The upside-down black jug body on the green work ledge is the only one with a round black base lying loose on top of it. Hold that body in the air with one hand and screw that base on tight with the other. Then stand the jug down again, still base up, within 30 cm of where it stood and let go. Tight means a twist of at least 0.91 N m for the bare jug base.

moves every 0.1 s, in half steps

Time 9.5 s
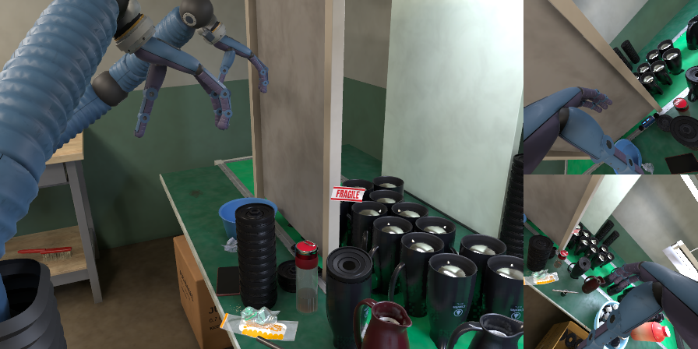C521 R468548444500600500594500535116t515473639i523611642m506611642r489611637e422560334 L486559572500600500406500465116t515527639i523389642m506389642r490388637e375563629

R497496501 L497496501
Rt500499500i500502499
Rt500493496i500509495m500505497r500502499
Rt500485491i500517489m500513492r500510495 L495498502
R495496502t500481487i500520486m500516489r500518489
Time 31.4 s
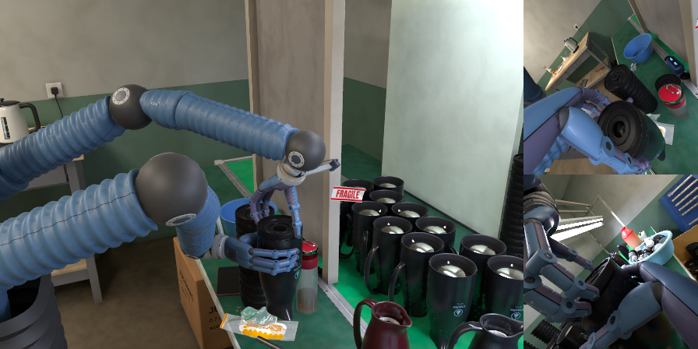C521 R513642506597500525525500403115t513470637i522601644m505599644r489601638e463567424 L510629505500600496564497423103t515516642i523398642m506397642r489403637e417560544

L496498501500570500500e509534558
Rt502516506i499486502 L496498501499596497500e511548589
L496496501499608496500e501540598
L496496501499610496500
L494494498499610496500t500462502r501506500
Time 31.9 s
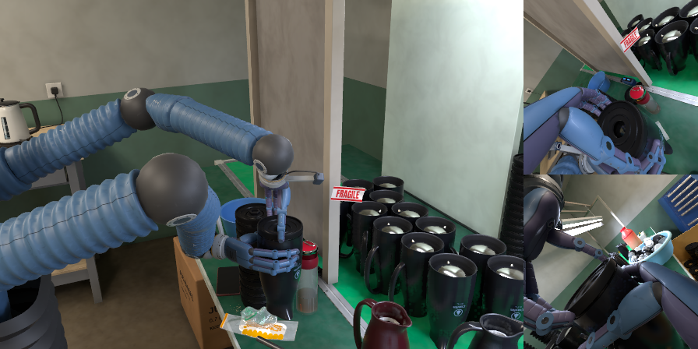C521 R513642506597500525525500403114t515470638i522601645m505599644r489601638e463567424 L510629504498600496488496401103t516516642i523398642m506397642r489403637e416566565

L492494497499610497500e472492585
L494498500499610497500e472504590
L495498502497612497500
L494498504497612497500t499463502i499525500e474534597
L492498504497610497500
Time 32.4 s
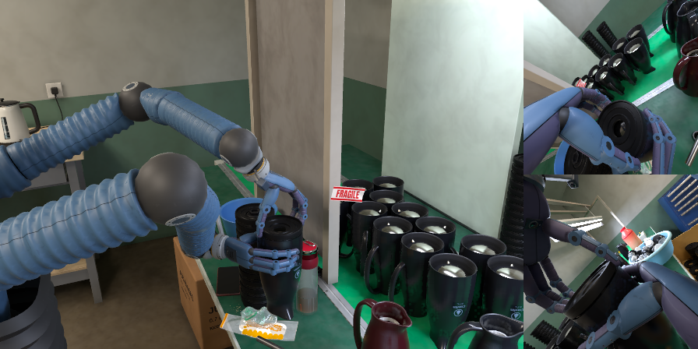C521 R513642506597500525525500403114t515471638i522601644m505599644r488601638e463567424 L509629504497600498411496455103t516515642i523398642m506397642r489403637e408567589

L493496502498606495500e479554582
L493496502495602496500
L495496502495598496500
L497498503497592497500t498464502e500580540
L497498503497590497500
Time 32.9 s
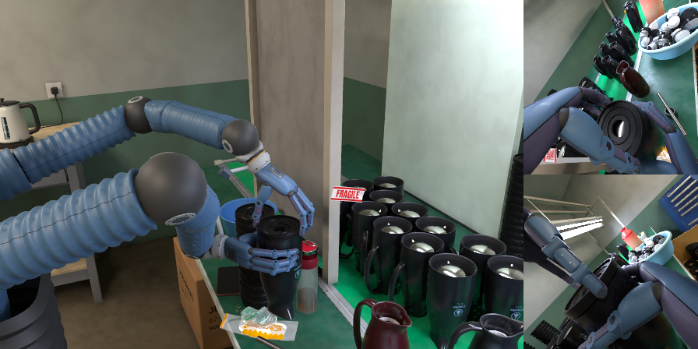C521 R513642506597499525525500403114t515471638i522601644m505599644r489601638e463567424 L509629504498600500409498542103t515515642i523397642m506396642r489402637e404582605

L497496503496588499500
R498494499t500516506i499485501m501492500 L497496503496588499500e524588492
L497496501496592499500
L497498501496596499500e535570455
L497498501496600499500
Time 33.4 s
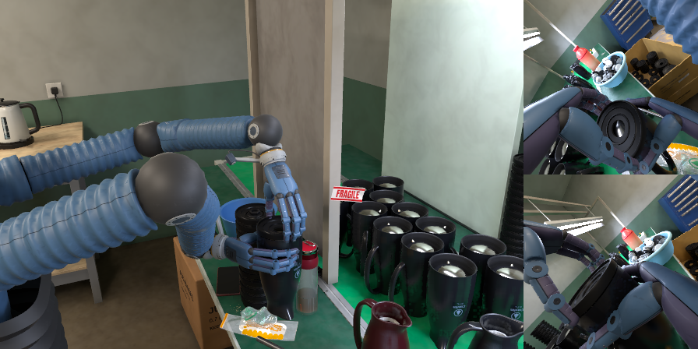C521 R513642506597500525525500403116t513469637i522601644m505599644r489601638e463567424 L509630505499600499468500595103t513515642i523397642m506396642r489402637e410601602

L497496501497604497500
L497498501499602497500t501465502i499526500e549524403
L500498500499594497500
L498494499501578498500
L496494501500564500500e526490422
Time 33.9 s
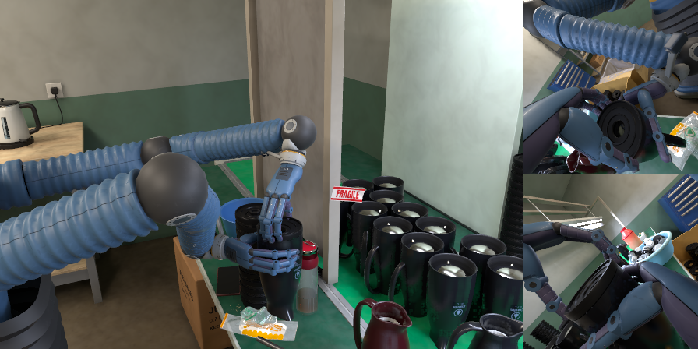C521 R513642505597500525525500403115t513469637i522601644m505599644r489601638e463567424 L509630505500600498549502587103t513515642i523398642m506396642r488402637e420606582

L495494502500552500500t503465503e518476436
L497496503501544498500e516472444
L497496501501538498500e512468449
L497496503501534498500e510466455
L495496502503524499500t497464502m501514500r502506500
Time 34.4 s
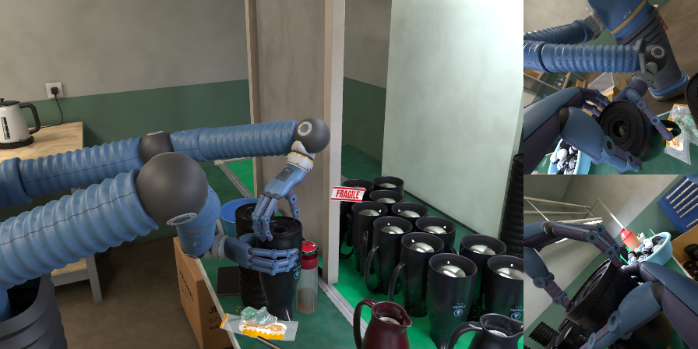C521 R513642505597500523523499403115t513470637i522601644m505599644r489601638e463567425 L509630505500600497578502562103t518516642i522398642m505397642r488403637e423598571

L495494502502514501500t495464502r502505500
Rt503516506m500492499r500493501 L494498504
Lt493465502
hold
L495496502501506498500t493465502r503506500e506494483
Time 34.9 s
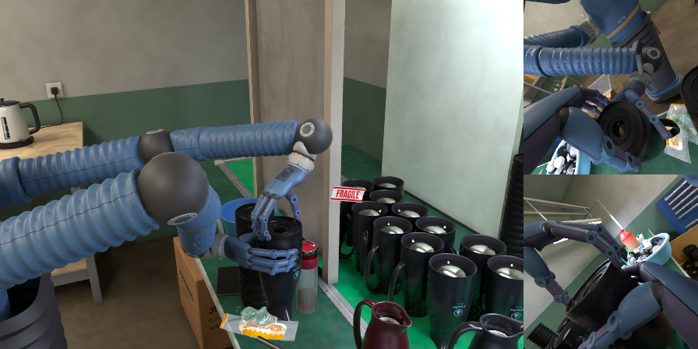C521 R513642506598500522522499402113t514472638i522601644m505599643r489601639e463567426 L510630505500600497580502559103t517515642i521397642m505397642r488403637e423597570

Rt502515505i500485501m500491500 L496496499501512498500e507492473
L497496497500518500500t493465502e510490461
L498494499500516500500
Rt500514505r501494500 Lt491465502
L495496502
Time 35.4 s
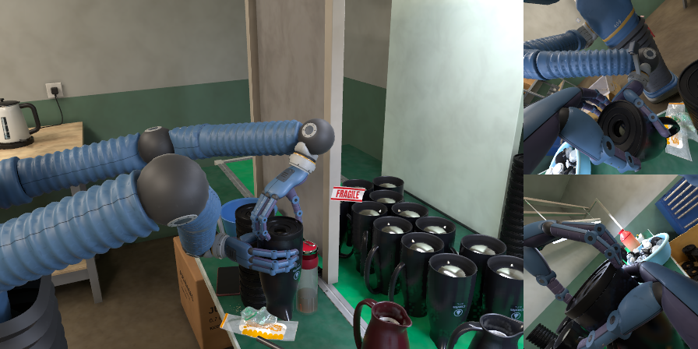C521 R513642505598500522522500402112t515474639i522602644m505600643r489601639e463568425 L510630505500600497584502555103t516515642i521397642m505397642r488403638e423595568

hold
Rt500515505 Lt494467502i501525500
L496496501500506500500t496484502i501512501m501507500r501503500
L496496501500502500500t501500500i499500500m499500500r499500500e501496485
Rt500523506i500477500m500483499r501493501 L495496502500500500500t500501500i500499500m500499500r500499500e500492489
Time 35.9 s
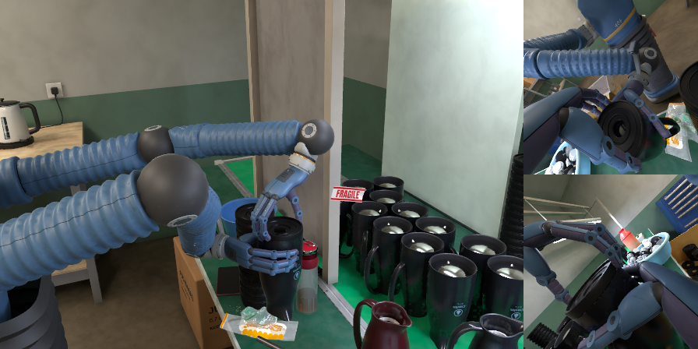C521 R513642505597500523523500403111t515475639i522602644m505600644r489602638e463568425 L510630505500600497583502556106t517517641i521396642m504396642r487402638e423594568

Li500499500
Lt499500501m500499500r501498500
R497496501500496500500 Li500499500m500498500r500498500
L497488501500498500500t498504499i500495500m500495500r500493500
L496472501501490498500t498507497i501492500m501494500r501489500e500484494
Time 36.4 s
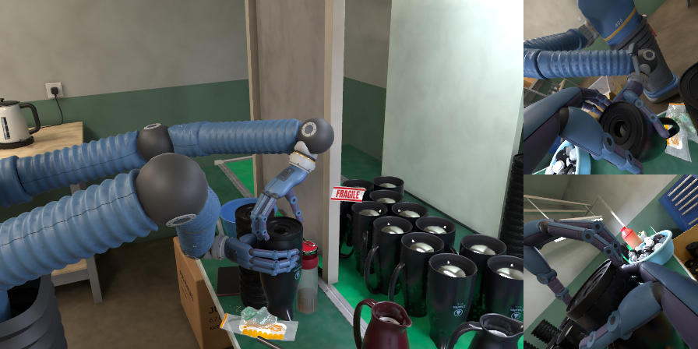C521 R513642506597500525525500403108t514477640i522600643m505599644r489602639e463567424 L510629505500600497582502557114t516521641i521392642m505392642r488396638e423593568

L494456500501480498500t498508497i501495500m501496500r501490500e494476504
L493442502500472500500t500505498e491472507
R509494499 L489440507500466500500r501498500
R531496496 L483440513500464500500
R557496495 L471450522498466499500e481496559
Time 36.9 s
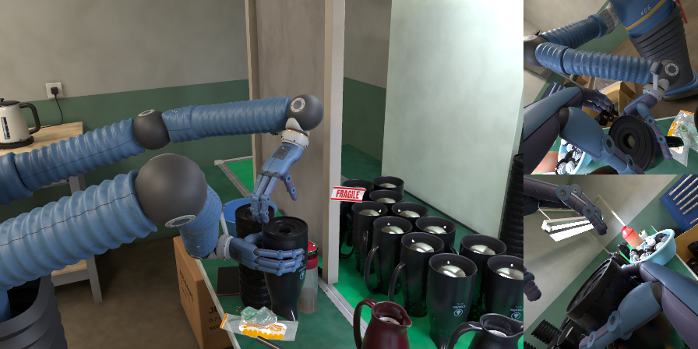C521 R518642505597499526526500403107t514477640i522600643m505599644r489602639e463567423 L508615506501600499564501577116t515528638i522389642m506389642r490388638e419584575

R579498494 L460458528498466499500
R590498492500500500500 L453464536500466500500i501500500
R593496490 L448464539499466502500
R593500490501500498500 L444466539499466502500
R591508490e511528510 L444468539500466500500e451484578
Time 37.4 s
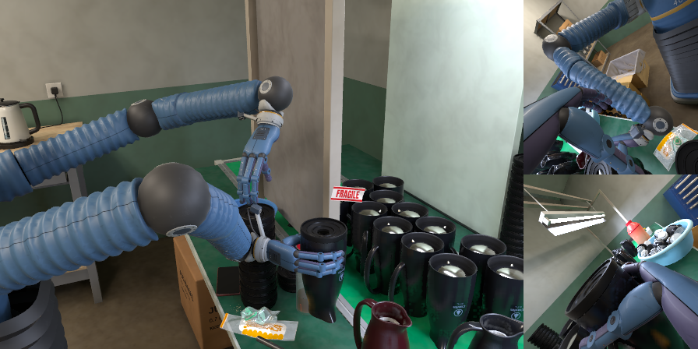C521 R542643503597498525525501403107t514477640i522600643m505599644r489602639e464570421 L495607515501600499537500593116t515527639i523389642m506389642r490388638e409581598

R581526493 L445468540500466500500e448478575
R566546494 L445466540499466502500
R542566496 L445468540499466502500
R518568498 L445468540500466500500
R502558501502500501500 L449470535500470500500e447480553
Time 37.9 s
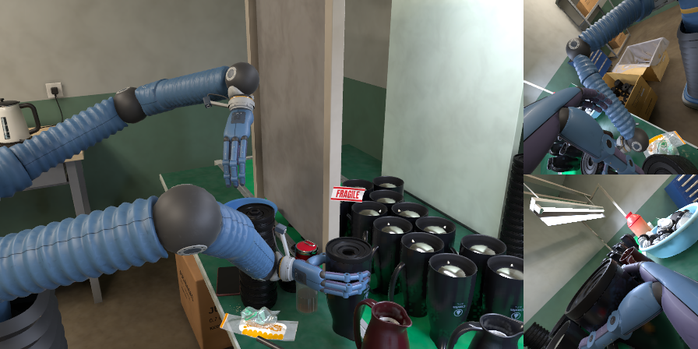C521 R555658502597498525525501403107t514477640i522600643m505599644r489602639e467581424 L482600525501600500507500600116t515527639i523389642m506389642r490388638e393575617

R496548501 L458476528499476502500
R498534499 L475482517499484502500
R499526497 L489492507
R498518499
R498516499
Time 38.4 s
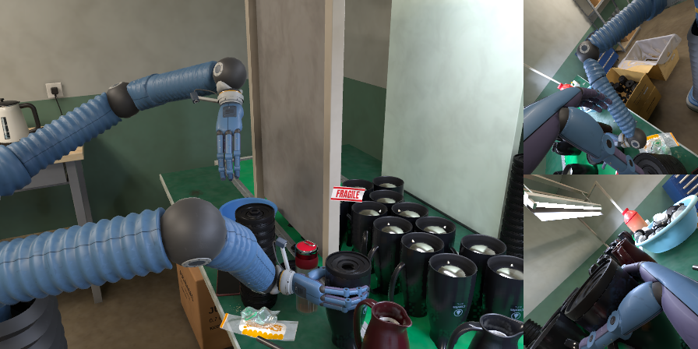C521 R555667502597498525525501403107t514477640i522600643m505599644r489602639e469589427 L478597529500600500497500600116t515527639i523389642m506389642r490388638e386572623

R498506499
L496494499
R496494501
hold
hold
hold
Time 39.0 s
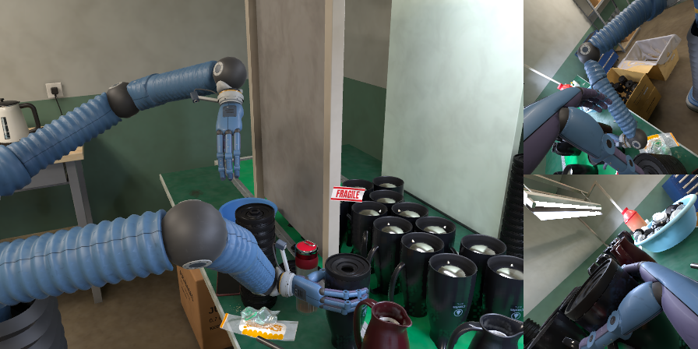C521 R554668502597498525525501403107t514477640i522600643m505599644r489602639e469590427 L478597528500600500497500600116t515527639i523389642m506389642r490388638e386572623

hold
R499492497
L499498497
hold
hold
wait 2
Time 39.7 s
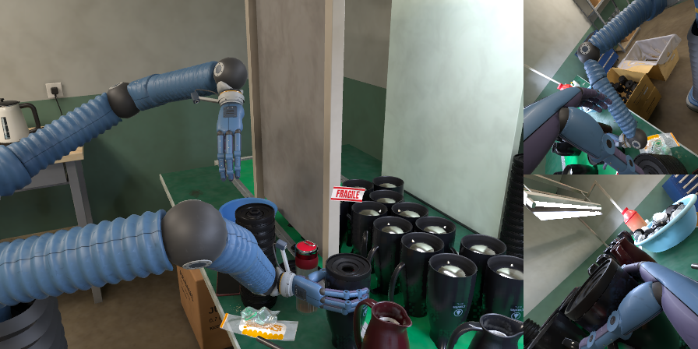C521 R555668501597498525525501403107t514477640i522600643m505599644r489602639e469590427 L478597528500600500497500600116t515527639i523389642m506389642r490388638e386572623

R498498499
R498500499
R498502499
R498502499
R498494499
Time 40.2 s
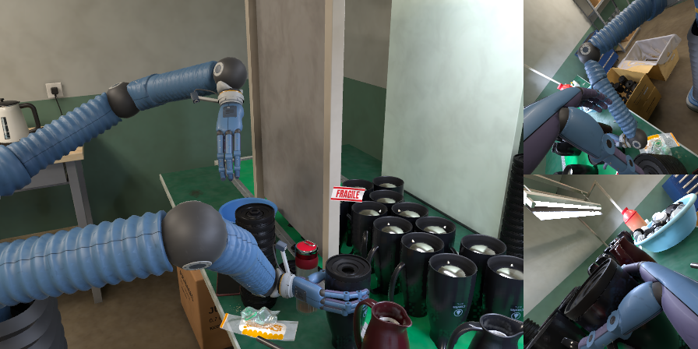C521 R555669501597498525525501403107t515477640i523600643m505599644r489602639e469590427 L478597528500600500497500600116t515527639i523389642m506389642r490388638e386572623

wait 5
R497496501t500518504i499482500m501486499r500494500
Rt500507502i500492501m500494500r500498500
Rt500499500i500500501m499500500r500501500
Rm499500500
Rt500498499i500499500m500499500
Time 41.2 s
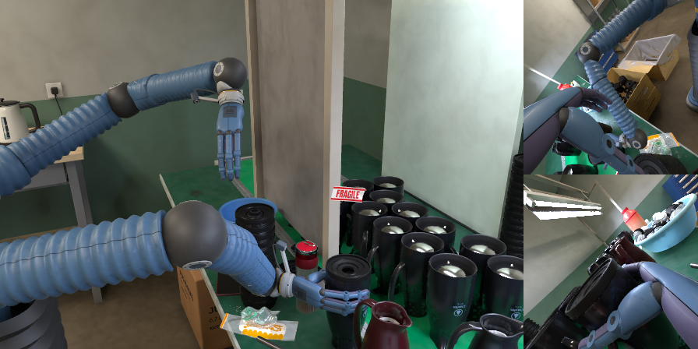C521 R555669501597498525525501403113t515475639i522604643m505602644r489604639e469590427 L478597528500600500497500600116t515527639i523389642m506389642r490388638e386572623

Rt500499500i500498500m501500500r500500501
Rt500499500i500500501m500501500r500502500
Rt500496499i500505500m500507500r500506500
Rt501496498i501510497m501512498r501511497
Rt501491495i501514493m501514495r501513495
Rt501489493i501515491m501511493r500510494
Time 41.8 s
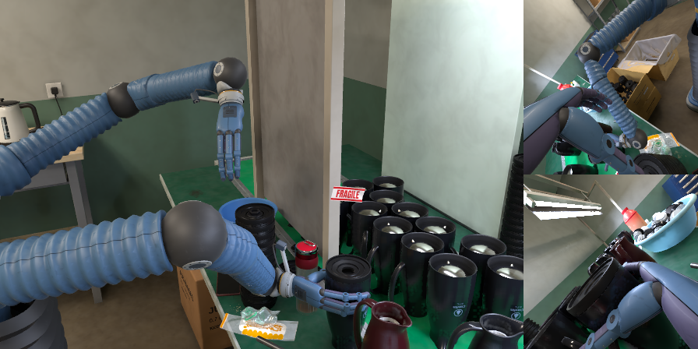C521 R555669502597498525525501403116t515465634i523618638m506616640r490617635e469590427 L478597528500600500497500600116t515527639i523389642m506389642r490388638e386572623

Rt500489493m500509494r500509494
R496496499t500492494i500504497
R479496493i500499500m500503498r500503498
R454496486498500499500
R423496479497502501500t500502502
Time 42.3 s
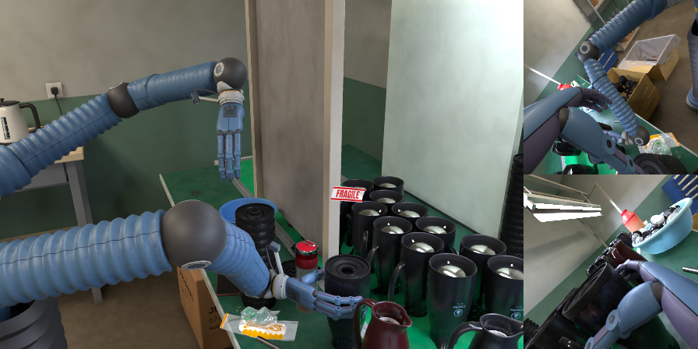C521 R548669500597498525525500403116t515455627i523623634m506623635r490624630e469589425 L478597528500600500497500600116t515527639i523389642m506389642r490388638e387572623

R401496475t500504504i500499501
R391496472499500502500t500504504
R389494473t500503502e498490482
R393476473e495480483
R399456475
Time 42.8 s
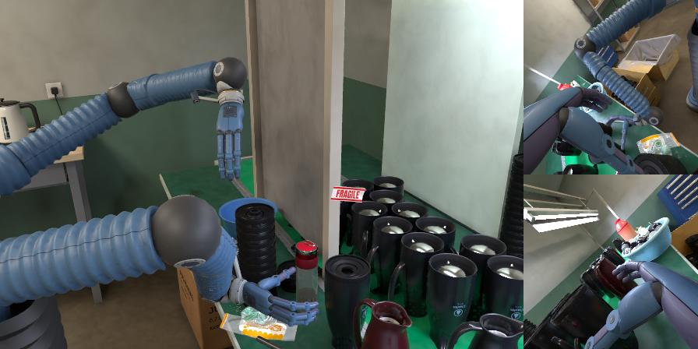C521 R521666492597500525525500403116t515460632i523622635m506623635r490624630e468584419 L478597528500600500497500600116t515527639i523389642m506389642r490388638e386572623

R416450479e490466492
R435456485e486448516
R461472490e488460528
R484486497498502499500
hold
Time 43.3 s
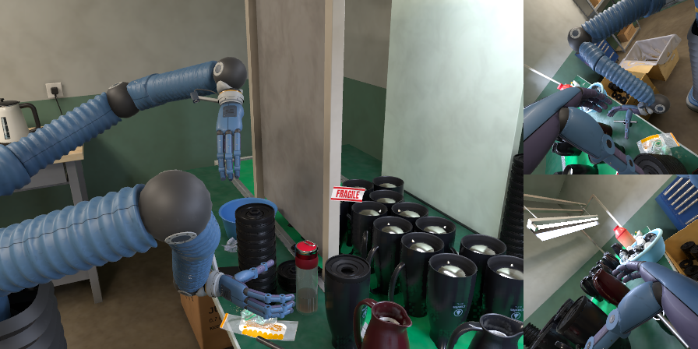C521 R510659490597500525525500403116t515460632i523622635m506623635r490624630e465573419 L478597528500600500497500600116t515527639i523389642m506389642r490388638e387572623

hold
hold
hold
hold
R497496503
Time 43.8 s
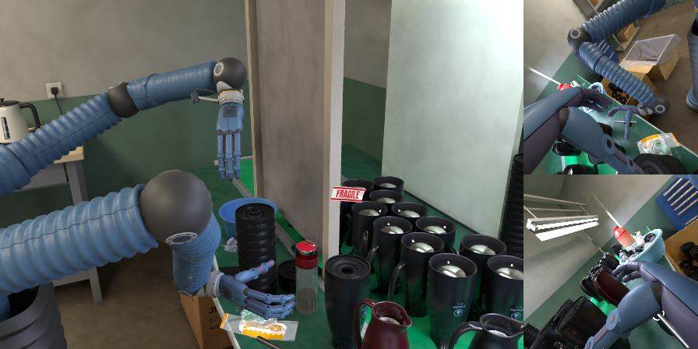C521 R510659490597500524524500403116t515460632i523622635m506623635r490624630e465573419 L478597528500600500497500600116t515527639i523389642m506389642r490388638e387572623

hold
R497498501
hold
hold
hold
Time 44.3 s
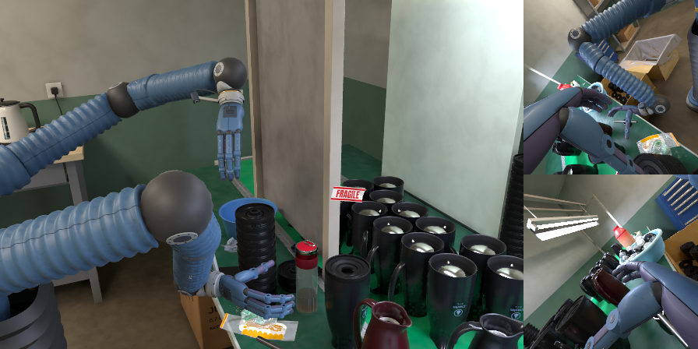C521 R510659490597500524524500403116t515460632i523622635m506623635r490624630e465574420 L478597528500600500497500600116t515527639i523389642m506389642r490388638e387572623

hold
hold
hold
hold
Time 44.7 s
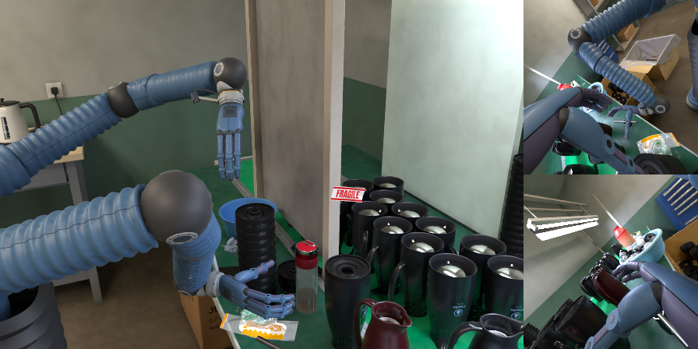C521 R510659490597500524524500403116t515460632i523622635m506623635r490624630e465574420 L478597528500600500497500600116t515527639i523389642m506389642r490388638e387572623

hold
hold
hold
hold
hold
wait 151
done
